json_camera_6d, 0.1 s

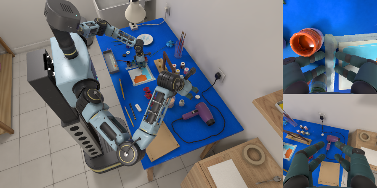R 225 -25 904, 56 11 82, 57 67 -47, 24, tips 19 -20 131, 19 20 131, -19 20 131, -19 -20 131. L -6 -232 1599, 5 57 82, 26 78 -56, 19, tips 19 18 109, 19 -18 109, -19 -18 109, -19 18 109. Base. Camera 1185, -5 -56 -83
{"right": {"position": [0.225, -0.025, 0.904], "rotation": [0.602, -0.736, -0.310, 0.574, 0.668, -0.474], "gripper": 0.024, "thumb": [0.019, -0.020, 0.131], "index": [0.019, 0.020, 0.131], "middle": [-0.019, 0.020, 0.131], "ring": [-0.019, -0.020, 0.131]}, "left": {"position": [-0.006, -0.232, 1.599], "rotation": [0.963, -0.247, 0.107, 0.263, 0.783, -0.564], "gripper": 0.019, "thumb": [0.019, 0.018, 0.109], "index": [0.019, -0.018, 0.109], "middle": [-0.019, -0.018, 0.109], "ring": [-0.019, 0.018, 0.109]}, "base": [0.000, 0.000, 0.000]}

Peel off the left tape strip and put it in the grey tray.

{"right": {"position": [0.225, -0.025, 0.904], "rotation": [0.602, -0.736, -0.310, 0.574, 0.669, -0.473], "gripper": 0.024, "thumb": [0.019, -0.020, 0.131], "index": [0.019, 0.020, 0.131], "middle": [-0.019, 0.019, 0.131], "ring": [-0.019, -0.020, 0.131]}, "left": {"position": [-0.006, -0.230, 1.601], "rotation": [0.963, -0.245, 0.109, 0.263, 0.783, -0.564], "gripper": 0.013, "thumb": [0.019, 0.015, 0.107], "index": [0.019, -0.012, 0.106], "middle": [-0.019, -0.013, 0.106], "ring": [-0.019, 0.012, 0.106]}, "base": [0.000, 0.000, 0.000]}
